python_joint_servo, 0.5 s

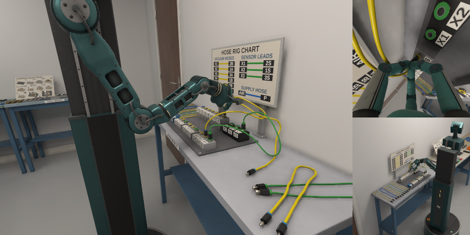R joints -96 16 101 6 -46 -149, -47 551 998, -48 49 -73, -31 -87 -39, 2, tips 0 -10 151, 6 3 149, -9 5 151. Torso joints 729. Base. Camera 676 62 1230, -91 30 -30, 33 94 -6
arm.servo_j([-1.674, 0.288, 1.769, 0.099, -0.803, -2.595])
arm.gripper.move(0.002)
arm.move_thumb(0.000, -0.010, 0.151)
arm.move_index(0.006, 0.003, 0.149)
arm.move_middle(-0.009, 0.005, 0.151)
torso.move(0.729)
base.move(0.000, 0.000, 0.000)

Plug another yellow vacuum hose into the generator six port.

arm.servo_j([-1.745, 0.448, 1.713, -0.059, -1.125, -2.630])
arm.gripper.move(0.014)
arm.move_thumb(0.000, -0.016, 0.153)
arm.move_index(0.013, 0.007, 0.152)
arm.move_middle(-0.013, 0.008, 0.152)
